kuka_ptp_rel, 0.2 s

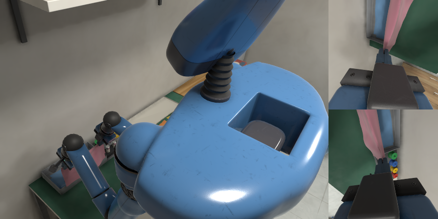R joints -24 19 104 -11 -99 -70, 579 -38 192, 44 -1 -90, 90 0 44, 2. L joints -8 14 111 -3 -100 -84, 579 161 193, 44 0 -90, -90 0 -44, 3. Torso joints 676. Base. Camera -189 536 1113, 46 -66 -60, -79 -61 7

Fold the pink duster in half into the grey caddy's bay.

R: PTP_REL {A1 0.99, A2 2.41, A3 -3.70, A4 0.45, A5 1.95, A6 -0.82}
R: GRIP(0.0)
L: PTP_REL {A1 0.36, A2 2.16, A3 -3.45, A4 -0.04, A5 2.29, A6 -0.35}
L: GRIP(6.0)
